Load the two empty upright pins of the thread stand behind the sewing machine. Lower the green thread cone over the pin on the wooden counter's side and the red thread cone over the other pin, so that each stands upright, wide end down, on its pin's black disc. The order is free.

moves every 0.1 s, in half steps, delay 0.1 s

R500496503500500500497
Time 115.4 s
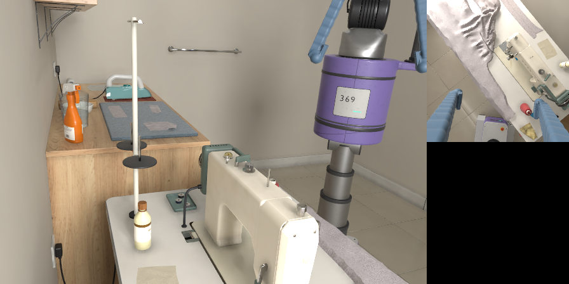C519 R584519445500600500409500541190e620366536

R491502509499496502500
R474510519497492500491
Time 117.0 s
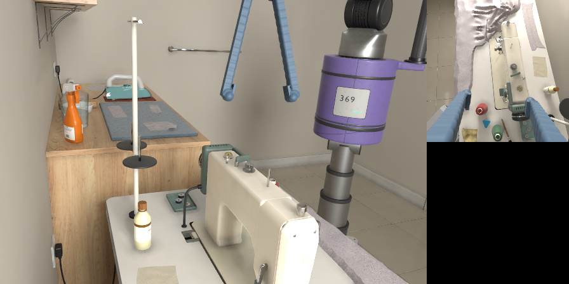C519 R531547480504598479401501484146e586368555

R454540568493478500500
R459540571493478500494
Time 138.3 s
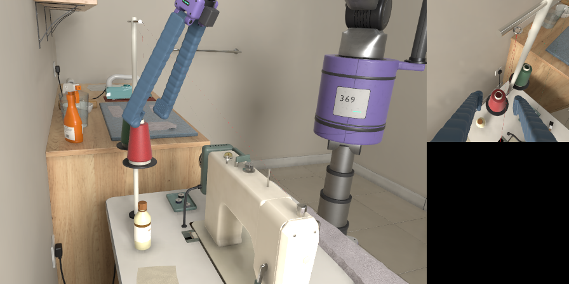C519 R462555463460589523552501585084e568423517

R529434484501500498506
R521448488
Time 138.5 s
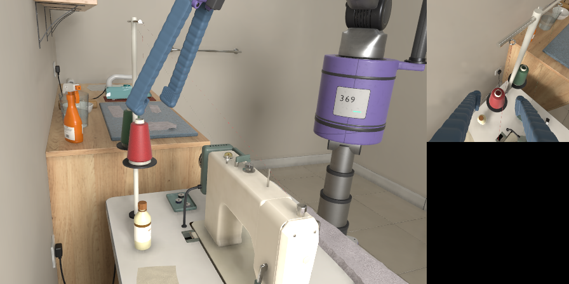C519 R465547461461589524553500585095e571419516

R512470497
R504488501
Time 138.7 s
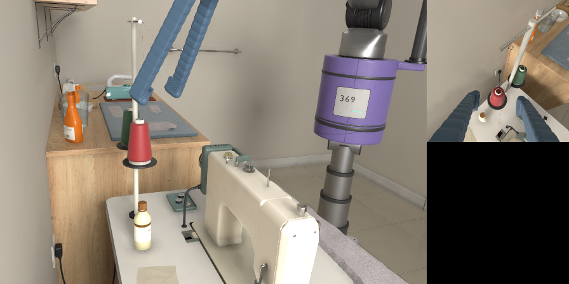C519 R468541459461589524552500585100e573417516

hold
hold
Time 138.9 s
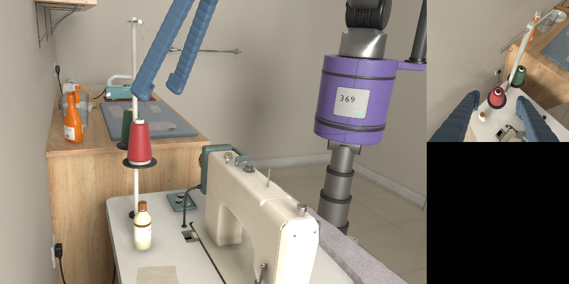C519 R468540459461589524552500585100e573416516

hold
hold
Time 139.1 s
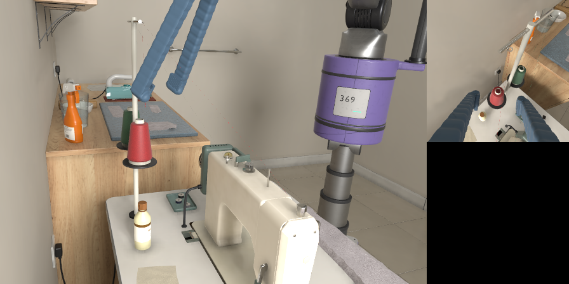C519 R468540459461589524553500585100e573417516

hold
hold
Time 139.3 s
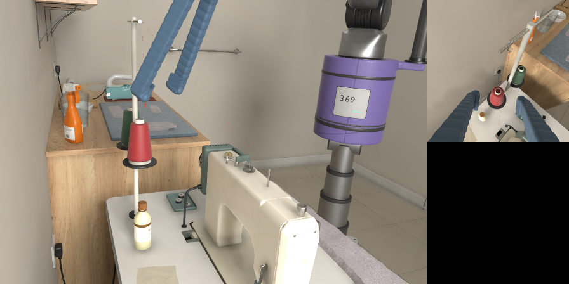C519 R468540459461589524553500585100e573417516

hold
hold
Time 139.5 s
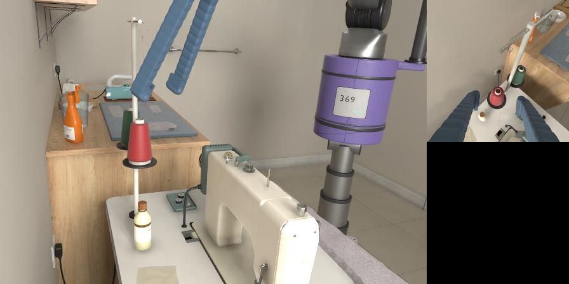C519 R468540459461589524553500585100e573417516

hold
hold
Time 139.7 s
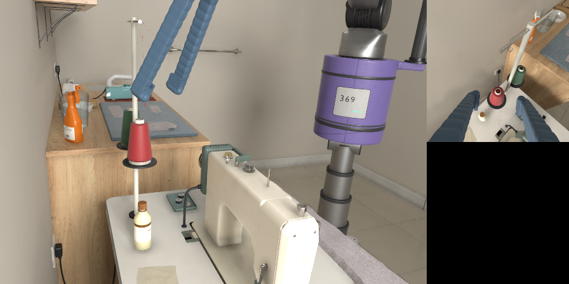C519 R468540459461589524553500585100e573417516

done
